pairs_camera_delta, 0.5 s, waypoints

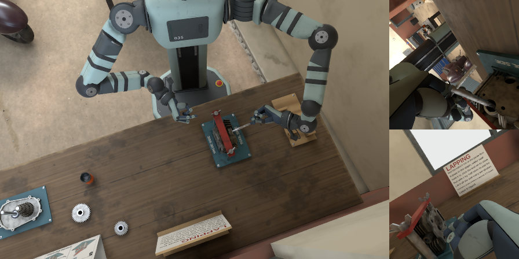R 1 -55 1315, 98 20 9, -16 95 -28, 0, tips 17 37 67, 15 40 104, 5 37 62, -8 34 55. L 218 -31 1259, -91 37 20, 23 83 -50, 0, tips 12 -52 97, 18 -36 103, 4 -25 95, -9 -37 47. Base. Camera 1335, -2 -31 -95

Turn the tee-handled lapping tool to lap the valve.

R: position x=+0 y=-2 z=+0 rotation rx=-0.1 ry=+0.0 rz=+0.0 thumb thumb_x=+0 thumb_y=+0 thumb_z=+0 index index_x=+0 index_y=-1 index_z=+0 middle middle_x=+0 middle_y=+0 middle_z=+0 ring ring_x=+0 ring_y=+0 ring_z=+0 | L: position x=+3 y=-16 z=+19 rotation rx=-57.9 ry=+24.8 rz=+12.1 thumb thumb_x=+7 thumb_y=-20 thumb_z=-16 index index_x=-4 index_y=+15 index_z=-9 middle middle_x=+0 middle_y=+1 middle_z=-1 ring ring_x=+0 ring_y=+1 ring_z=+0 | base forward=+0 left=+0 turn_left=+0.0
